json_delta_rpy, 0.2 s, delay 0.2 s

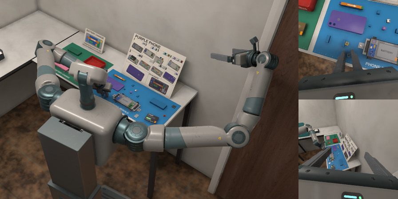R 591 -429 594, 44 78 -44, 83 -54 -13, 128. L 538 248 25, 40 10 -91, 26 -97 0, 20. Base. Camera -727 -650 1537, 64 29 -71, 46 -89 5

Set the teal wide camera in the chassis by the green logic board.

{}
